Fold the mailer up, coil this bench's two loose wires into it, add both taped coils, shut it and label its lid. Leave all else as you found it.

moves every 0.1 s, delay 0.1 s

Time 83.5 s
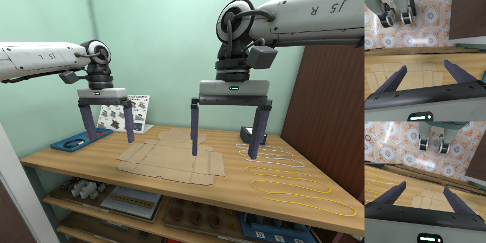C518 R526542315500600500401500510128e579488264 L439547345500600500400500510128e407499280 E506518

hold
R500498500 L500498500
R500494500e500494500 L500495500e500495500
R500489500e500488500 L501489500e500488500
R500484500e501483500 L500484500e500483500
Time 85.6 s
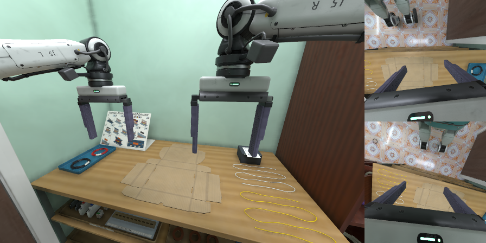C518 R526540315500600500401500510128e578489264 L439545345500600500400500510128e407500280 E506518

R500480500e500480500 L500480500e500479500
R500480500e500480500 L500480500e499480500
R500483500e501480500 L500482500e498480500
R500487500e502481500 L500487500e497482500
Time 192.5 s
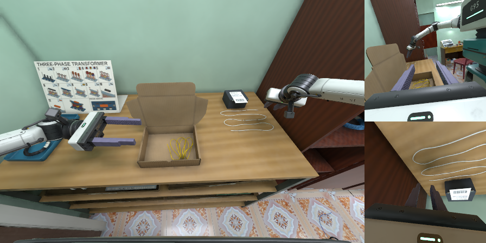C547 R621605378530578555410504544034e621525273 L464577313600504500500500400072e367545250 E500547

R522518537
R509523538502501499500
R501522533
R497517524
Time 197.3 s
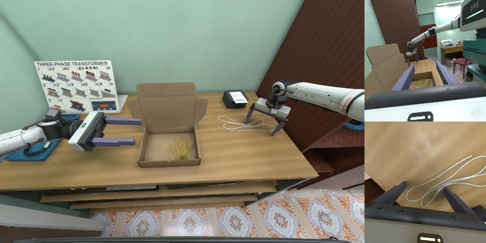C547 R608629358510599504425505566128e609538286 L464577313600504500500500400072e367545250 E500547

R497504471493514505500e509497492
R493503474495522503500e509497492
R489503475497528501500
R487503477498530500500
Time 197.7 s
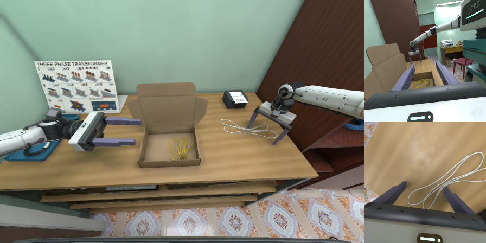C547 R605630347503600497445504583128e615536281 L464577313600504500500500400072e367545250 E500547

R487503479498530499500
R488503482498528500500 L500500500
R490504485498523500500
R495506490500514500500
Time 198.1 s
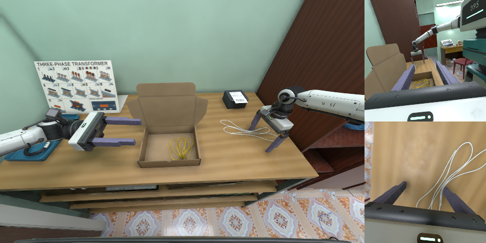C547 R599630340500600497484503599128e619534276 L464577313600504500500500400072e367546250 E500547

R499508493502506500500
hold
hold
R502506497499500500500
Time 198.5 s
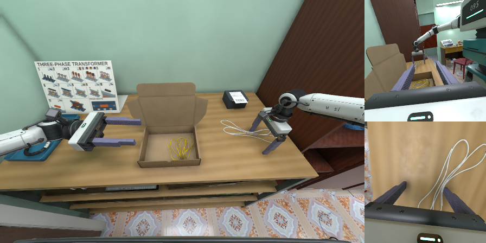C547 R598630339500600500493500600128e622534274 L464577313600504500500500400072e367546250 E500547

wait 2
R502506498499500500460
R502506498499500500460
R502506498499500500460
hold
R502506498499500500460
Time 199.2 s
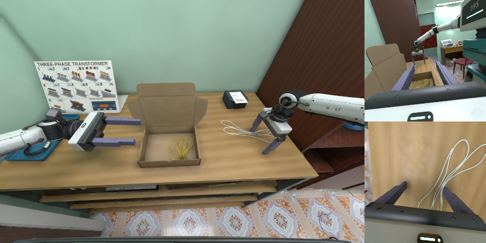C547 R598630339500600500493500600113e622534274 L464577313600504500500500400072e367546250 E500547

R502506499499500500460
R501506499499500500460
R501506499499500500460
R501506499499500500460
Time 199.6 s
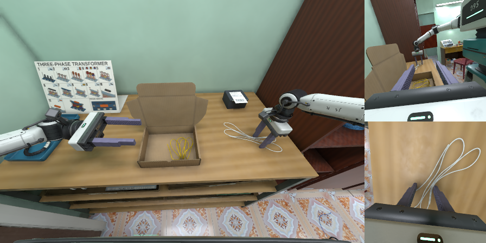C547 R598630338500600500493500600046e622534273 L464577313600504500500500400072e367546250 E500547

R501506499499500500490
R501506499499500500490
R501506498499500500491
R501506502500500500490
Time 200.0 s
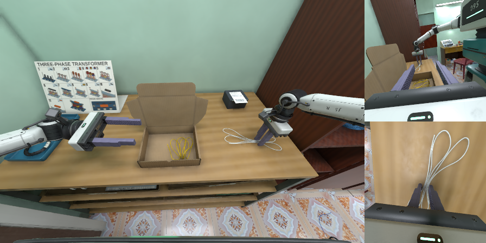C547 R598630338500600499493501600028e622534274 L464577313600504500500500400072e368546250 E500547

R501506503500500500490
R501506499499500500494
R501506501500500500492
R501506502499500500491
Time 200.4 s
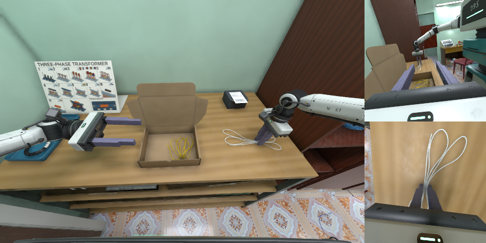C547 R598630338500600500493500600017e622534274 L464577313600504500500500400072e367546250 E500547

R501506499499500500494
R501506499500500500495
R501506499499500500495
hold
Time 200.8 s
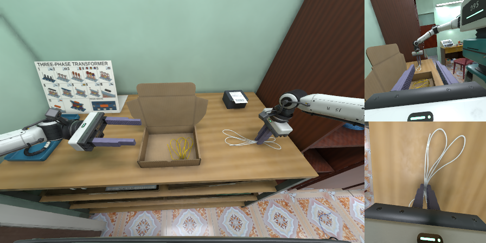C547 R598630338500600500493500600011e622534273 L464577313600504500500500400072e367546250 E500547

hold
hold
hold
R501499500 L514501501
R501492500 L528501501
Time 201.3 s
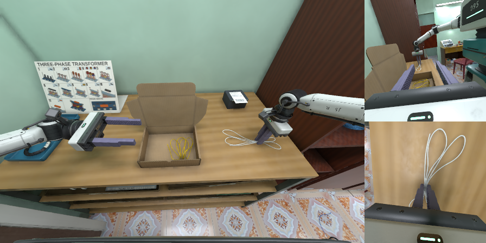C547 R598630338500600499493501600011e622534274 L464577313600504500500500400072e367546250 E500547

R501485502 L540500500e507504517
R500481501 L547499499
R500473501e503488495 L551499499
R500464500e503484495 L552500499
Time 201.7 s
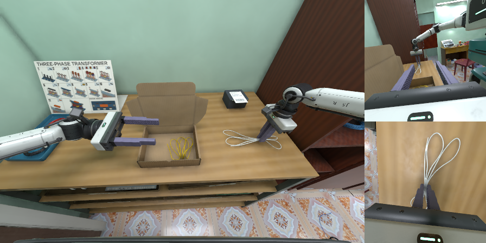C547 R598624338500600499492501600011e623532272 L482577313600504500500500400072e370547257 E500547

R497456498500498500500e504482492 L551500499
R492455495500494500500 L551501500
R480462489500486500500 L550500500
R468472482500478500500 L547500500
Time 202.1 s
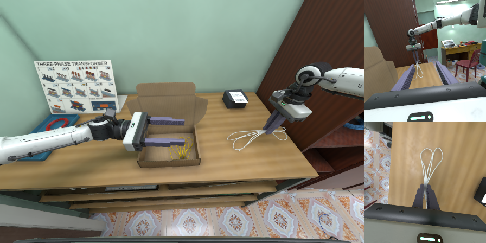C547 R596605336500600500486500599011e624525269 L505577313600504500500500400072e378553268 E500547

R460478477500472500500 L538500500
R457480475499470500500 L527500501
R456481474499469501500 L514501501
R455481475499469501500e494490506
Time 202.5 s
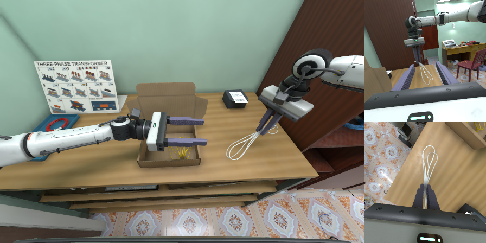C547 R578595326501600500446501584011e625521268 L520577313600504500500500400072e387557278 E500547

R455481475500469501500e491486508
R455482475500469501500
R453485480499470501500
R451489487499471500500 L500500500
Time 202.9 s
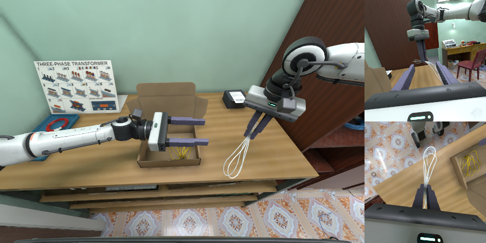C547 R559587315500600501414500551011e621516271 L520577313600504500500500400072e388558278 E500547

R448493493500473500500
R447495498500475501500e464490529
R446496500500478501500e459491529
R446497501500482501500e457494527
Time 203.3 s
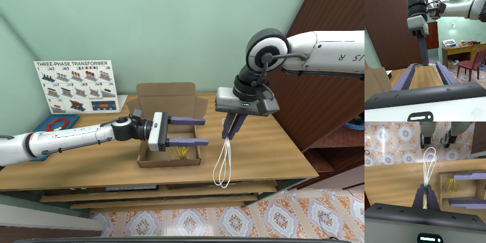C547 R536584313501600500401501513011e607512283 L520577313600505500500500400072e388558278 E500547

R446499500500490501500e456496524
R449499500e457496519
R458499500e464496513
R470497500
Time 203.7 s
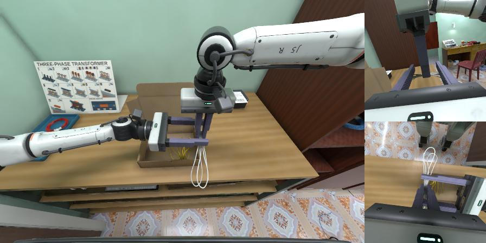C547 R512583313501600500400501500011e584509295 L520577313600504500500500400072e388558278 E500547

R485489501
R496481501
R500476500
R500475499
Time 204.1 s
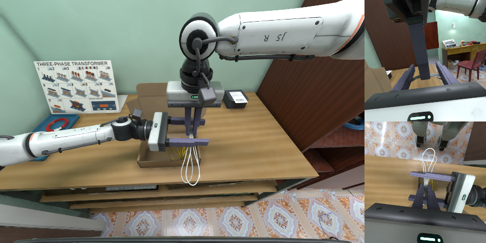C547 R508578313500600500400500500011e580507295 L520577313600504500500500400071e388558278 E500547

R500475500
R500477501 L500501500
R501486500
R500495500
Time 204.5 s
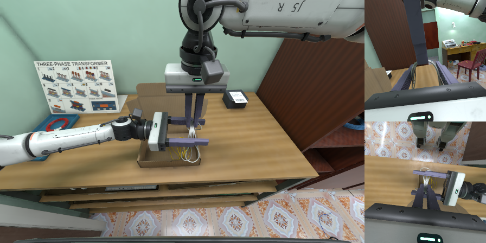C547 R508568313500600500400500500011e580503294 L520577313600505500500500400072e388558278 E500547

hold
hold
hold
hold
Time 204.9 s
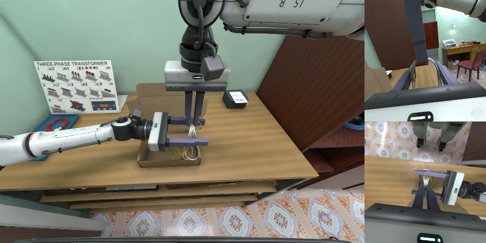C547 R508567313500600500400500500011e580502294 L520577313600505500500500400072e388558278 E500547

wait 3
L500500500500500500490
L500500500500500500490
L500500500500500500490
hold
L500500500500500500490
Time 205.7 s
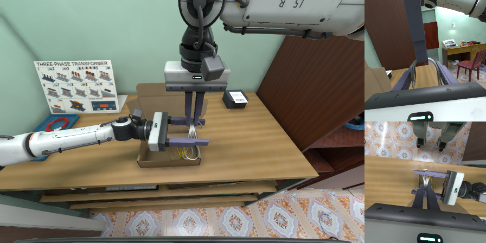C547 R508567313500600500400500500011e580502294 L520577313600505500500500400062e388558278 E500547

L500500500500500500490
L500500500500500500490
L500499500500500500490
L500499500500500500490
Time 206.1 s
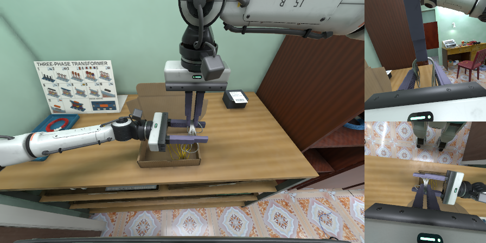C547 R508567313500600500400500500011e580502294 L520577313600505500500500400050e388558278 E500547

L500499500500500500490
L500499500500500501490
L500499500500500501490
L500499500500500500490
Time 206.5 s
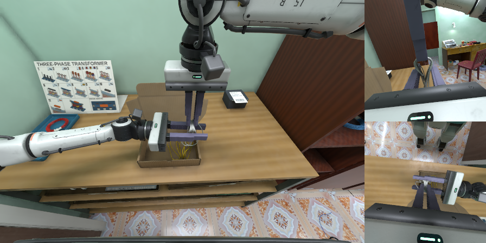C547 R508567313500600500400500500011e580502294 L520577313600505500500500400031e388558278 E500547

L500499500500500500490
hold
L500500500500501500497
hold
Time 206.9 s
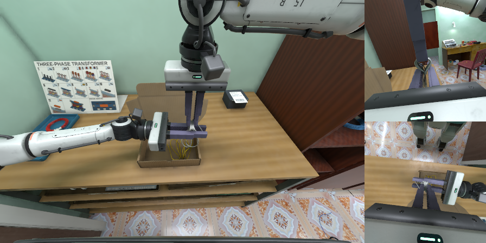C547 R508567313500600500400500500011e580502294 L520577313600505500500500400015e388557278 E500547

L500500500500500500500
hold
hold
hold
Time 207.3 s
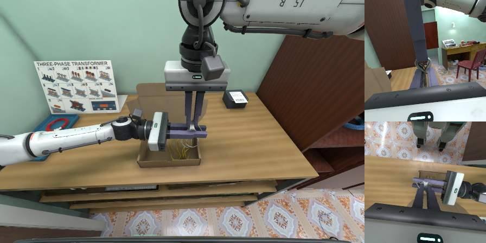C547 R508567313500600500400500500011e580502294 L520577313600505500500500400013e388558278 E500547

hold
L500499500500500500531
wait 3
L500500500
hold
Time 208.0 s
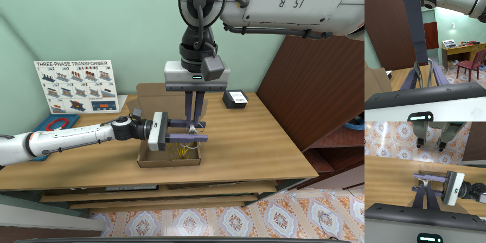C547 R508567313500600500400500500010e580502294 L520577313600505500500500400044e388558278 E500547

L500501500
hold
L493500500
L480500500
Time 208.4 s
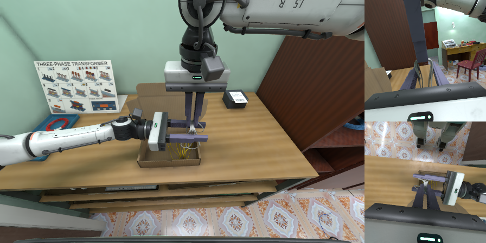C547 R508567313500600500400500500010e580502294 L520577313600505500500500400044e388558278 E500547

L466500500e479489482
L455500500e476486477
L450500501
L449500500
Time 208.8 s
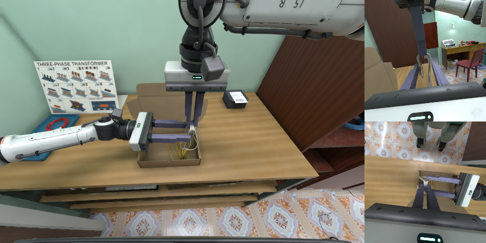C547 R508567313500600500400500500010e580502294 L504577313600505500500500400044e380554271 E500547

R494504501502500500500 L448500500
R483510504505499500500 L448500500
R471516507508498500500 L448501500
R462521510511499501500e467499505 L448501501e489488478
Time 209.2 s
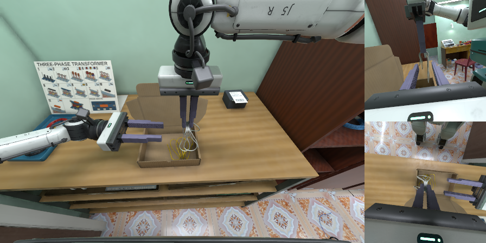C547 R503570314500600505400500499010e577503295 L481577313600505500500500400044e371549258 E500547

R457525510513499501500 L448500501e491488482
R456525510514498501500 L449499501
R457525510514498501500 L449501501500500503500
R460526511515498501500 L450502502501501507500
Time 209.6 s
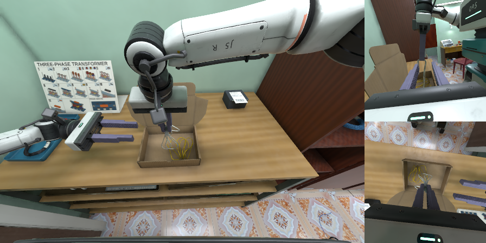C547 R484581318500597523400500497010e561503297 L458577313600505500500500400044e367545249 E500547

R469532510519499501500 L451503505501502514500
R483539508523499502500 L452505508502502523500
R494542505524499502500 L452506510503502529500
R499540502522500501500e470522499 L451506511503502531500
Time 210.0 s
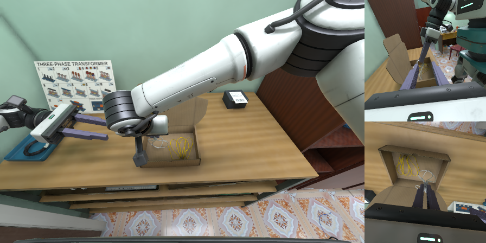C547 R473599322498584555400500495011e541507296 L434579316593536498497503400044e365539244 E500547

R500535497516500501500e480536505 L450507512502502531500
R500529492509500501500e492541508 L449507513502502531500
R501525489504500501500e498539507 L449506512503503532500
R501523488502500500500e500535505 L447504512503503532500
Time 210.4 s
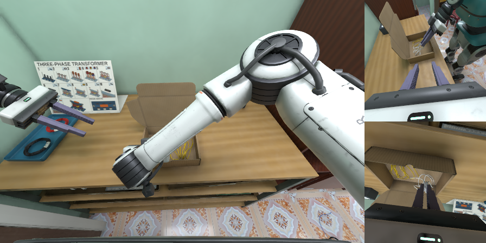C547 R473611320497574567400500495011e535519297 L414582320571570498493504400044e365536246 E500547

R500521489e500532503 L446503513503502532500
R500520491e500529502 L446503513503502532500
R501515493e503523501 L447505514503503530500e505490512
R501507497 L448509515504505526500
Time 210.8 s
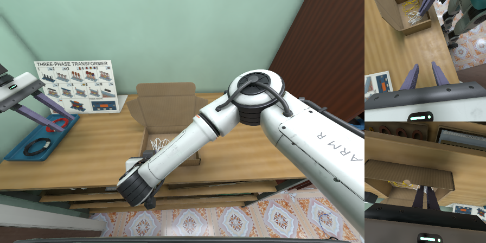C547 R473619316497573568400500495011e535533299 L390583326532595500489503401044e367531251 E500547

L450514518505507522500
L451520519505507519500
L453522521505507518500
L453522522505508517500
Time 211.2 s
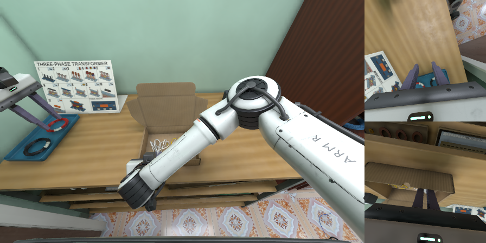C547 R474620315497573568400500495011e535536299 L368589333501600505479505402044e368530255 E500547

L453522522505508517500
L453522522505508517500
L453521522505508517500
L453520522505508517500
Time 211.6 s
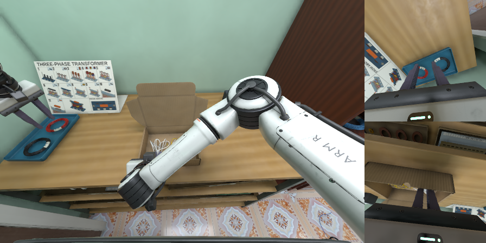C547 R474620315497573568400500495011e535536299 L345599343475596513467504406044e370533259 E500547

L454520522505508517500
L455520522505508516500
L461518519504508514500
L470514515503506512500e506504509
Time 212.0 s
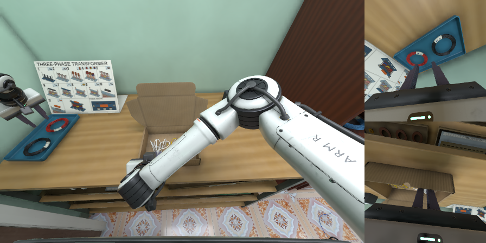C547 R474620315497573568400500495011e535536299 L327606350457588521458502409044e372536263 E500547

L482509511503504508500e504503506
hold
hold
hold
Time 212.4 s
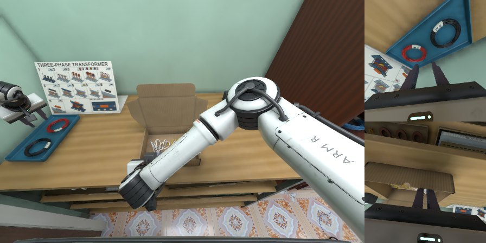C547 R474621315497573568400500495011e535537299 L320610354451583526454500411044e374539265 E500547

hold
hold
L500501500
L500501501
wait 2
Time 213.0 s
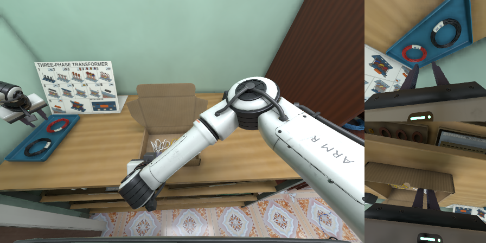C547 R474621315497573568400500495011e535537299 L320610354451583526453500412044e374539265 E500547

hold
R500500500500500500524
hold
hold
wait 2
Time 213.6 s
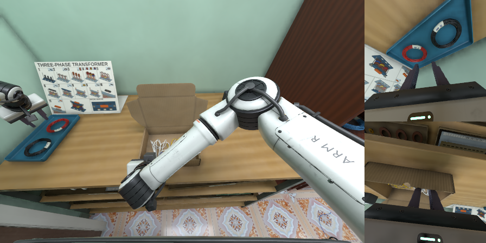C547 R474621315497573568400500495034e535537299 L320610354451583526453500412044e374539266 E500547

hold
hold
hold
hold
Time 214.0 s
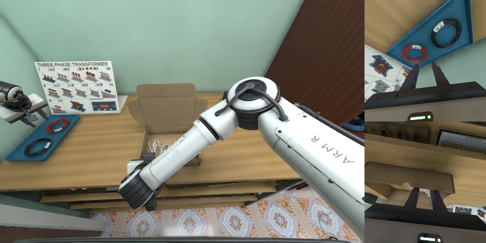C547 R474621315497573568400500495035e535537299 L320610354451583526453500412044e374539266 E500547

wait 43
R500498499499500500500
R500491496495500500500
R501481494491500500500
R503473496486500499500
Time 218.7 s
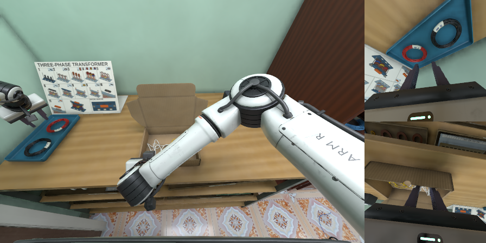C547 R474619314497576564400500495035e536535299 L320610354451583526453500412044e374539266 E500547

R506467500482501499500
R511462503479503500500
R518461505479505501500
R531469508485511504500
